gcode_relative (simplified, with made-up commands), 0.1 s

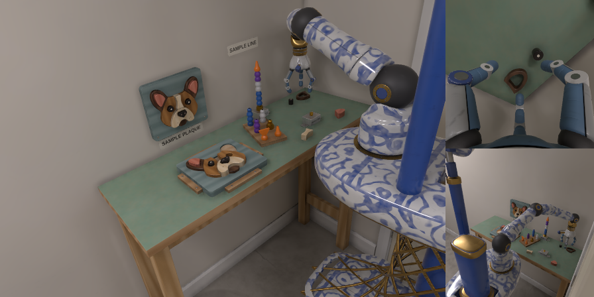R 560 -320 67, -1 1 -100, 100 0 -1, 82, tips 0 -49 147, 42 24 147, -42 24 147. Base. Camera -218 816 622, 66 -54 -52, -69 -72 -12

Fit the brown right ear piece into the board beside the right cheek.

G91 G1 X4.3 Y-11.5 Z-3.7 A-0.3 B-0.4 C4.2 S82.0
